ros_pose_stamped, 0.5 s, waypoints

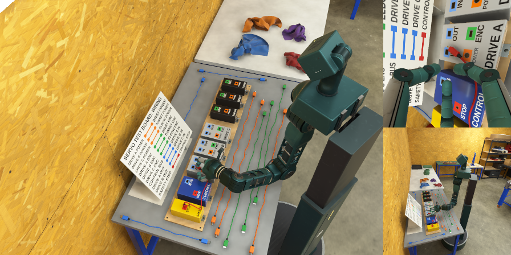R 349 291 136, 67 5 -74, -74 -2 -67, 26, tips 0 -22 153, 19 11 152, -18 11 152. Base. Camera -333 847 1556, 50 -38 -78, -65 -76 -5
pose: {position: {x: 0.3487, y: 0.2911, z: 0.1365}, orientation: {x: -0.673, y: 0.646, z: -0.239, w: 0.270}}
gripper: {position: 0.0263}
thumb: {thumb_x: 0.0000, thumb_y: -0.0216, thumb_z: 0.1527}
index: {index_x: 0.0186, index_y: 0.0107, index_z: 0.1523}
middle: {middle_x: -0.0184, middle_y: 0.0106, middle_z: 0.1523}
base: {forward: 0.0000, left: 0.0000, turn_left: 0.000}

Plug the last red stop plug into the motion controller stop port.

pose: {position: {x: 0.3568, y: 0.2688, z: 0.1189}, orientation: {x: -0.673, y: 0.622, z: -0.272, w: 0.293}}
gripper: {position: 0.0267}
thumb: {thumb_x: 0.0000, thumb_y: -0.0215, thumb_z: 0.1529}
index: {index_x: 0.0189, index_y: 0.0110, index_z: 0.1525}
middle: {middle_x: -0.0187, middle_y: 0.0109, middle_z: 0.1524}
